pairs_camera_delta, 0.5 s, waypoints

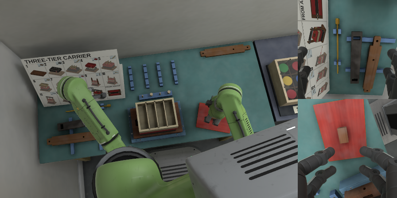R 274 61 1148, 0 27 96, -31 92 -26, 40, tips 18 -28 147, 18 28 147, -18 28 147, -18 -28 146. L -247 34 1106, 0 26 96, 16 95 -26, 126, tips 18 74 147, 18 -74 147, -18 -74 147, -18 74 147. Base. Camera 1235, -1 -26 -96

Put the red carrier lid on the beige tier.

R: position x=+34 y=+12 z=+45 rotation rx=+0.2 ry=-1.7 rz=-7.2 grip=+1 thumb thumb_x=+0 thumb_y=+1 thumb_z=+0 index index_x=+0 index_y=+0 index_z=+0 middle middle_x=+0 middle_y=+0 middle_z=+0 ring ring_x=+0 ring_y=+0 ring_z=+0 | L: position x=+0 y=+0 z=+0 index index_x=+0 index_y=+0 index_z=+0 middle middle_x=+0 middle_y=+0 middle_z=+0 | base forward=+0 left=+0 turn_left=+0.0
